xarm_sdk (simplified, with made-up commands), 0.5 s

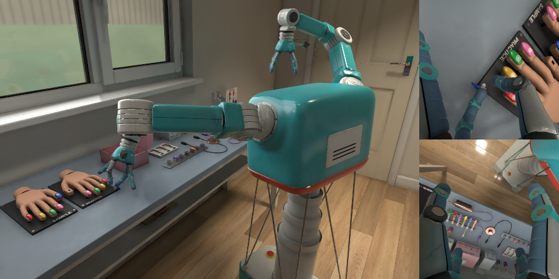R 328 -186 372, 0 0 -100, 0 100 0, 126, tips 0 -73 123, 72 0 123, 0 72 123, -72 0 123. L 363 599 37, -18 52 -84, -27 79 55, 15, tips 0 14 123, 96 0 109, 0 -14 123, -92 0 112. Base. Camera -557 834 560, 76 -53 -37, -57 -82 0
right.set_servo_cartesian([328.4, -186.1, 372.3, 179.9, 0.2, 179.9])
right.set_gripper_position(850)
right.move_thumb(0.0, -72.6, 123.2)
right.move_index(72.4, 0.0, 123.3)
right.move_middle(0.0, 72.4, 123.3)
right.move_ring(-72.4, 0.0, 123.3)
left.set_servo_cartesian([362.6, 599.4, 37.4, 146.8, 0.2, -161.0])
left.set_gripper_position(100)
left.move_thumb(0.0, 14.0, 123.3)
left.move_index(96.0, 0.0, 108.8)
left.move_middle(0.0, -14.2, 123.3)
left.move_ring(-92.2, 0.0, 112.0)
base.move(0.0, 0.0, 0.0)

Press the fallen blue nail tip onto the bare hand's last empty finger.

right.set_servo_cartesian([328.6, -185.6, 372.3, 179.9, 0.2, 179.9])
left.set_servo_cartesian([361.1, 602.9, 36.4, 146.7, 0.1, -161.0])
left.set_gripper_position(136)
left.move_thumb(0.0, 13.6, 122.7)
left.move_index(96.3, 0.0, 108.8)
left.move_middle(0.0, -19.9, 125.8)
left.move_ring(-95.9, 0.0, 108.3)
